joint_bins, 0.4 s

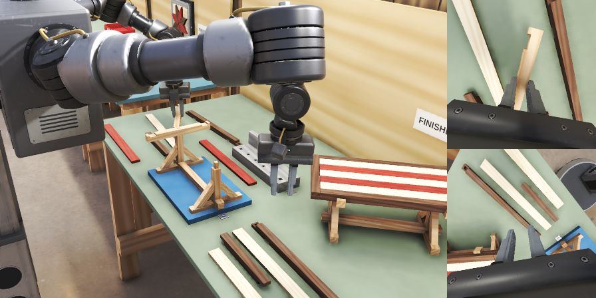R joints 114 55 -125 119 -70 5 93, 441 -388 208, 0 0 -100, -84 55 0, 24. L joints 90 45 -120 88 -57 -6 13, 552 407 69, 11 6 -99, 86 -50 7, 19. Torso joints 822. Base. Camera -66 -1016 714, 44 77 -46, 87 -49 1

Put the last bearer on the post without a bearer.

128 128 128 128 128 128 128 55 139 129 114 148 138 105 89 0 129 128 128 128
